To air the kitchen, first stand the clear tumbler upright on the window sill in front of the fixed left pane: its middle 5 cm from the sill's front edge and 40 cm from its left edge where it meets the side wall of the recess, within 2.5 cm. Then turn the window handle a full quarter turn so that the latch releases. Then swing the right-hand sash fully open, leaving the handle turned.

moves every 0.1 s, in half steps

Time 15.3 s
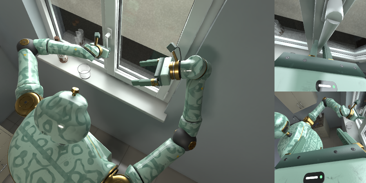C558 R516638358411542516527524593101e569673306 L480709453536556574590500456016e388676411

R488492574466506513500 L503506508499500497500
R489492572466510513495 L506506507498500495500
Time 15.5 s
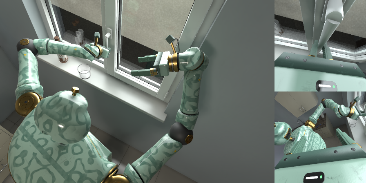C558 R515637365409540512528536589096e565670310 L480709453537556574590499456016e388676411

R487492571466514513500 L514506504494500489500
R489494568466516511495 L522504499489500480500
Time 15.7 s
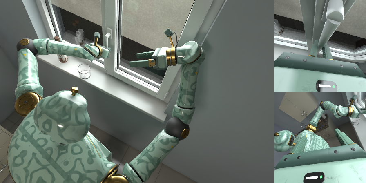C558 R513636372408537512530549582091e561667314 L480709453537556574590498456017e388676411

R493496569466518511500 L534502493485500469500
R498498567468520512495 L544500489479500460500
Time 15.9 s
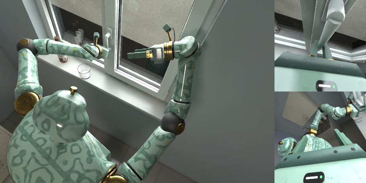C558 R511636379407535513533559573086e557664317 L482709452540556573590491457017e388676411

R501500564469522510500 L551496486477502454500
R503500561470524508495 L552492487476502452500
